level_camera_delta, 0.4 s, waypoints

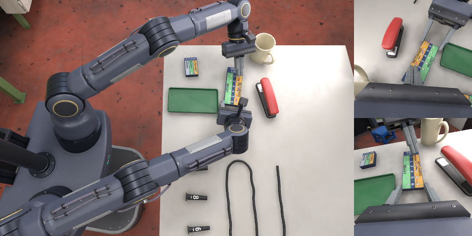R 200 867 376, 12 63 77, 99 0 -16, 60. L 233 843 499, 16 78 -61, -97 0 -26, 0. Camera 885, 0 94 35, 100 0 0

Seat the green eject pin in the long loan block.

R500500500500500500490 L500490500500500500499
